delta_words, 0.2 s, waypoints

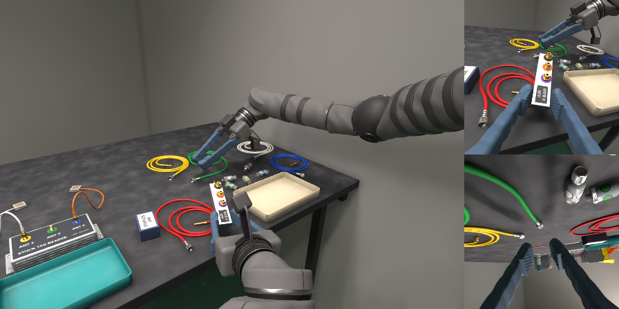R -84 334 734, -70 59 -41, 51 1 -86, 26. L -8 350 481, -28 23 93, 96 2 28, 27. Camera 396, 1 39 92, 100 -1 0

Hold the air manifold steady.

R right 0 tipaway 0 L left 7 near 6 tipaway 2 cw 11 close 26
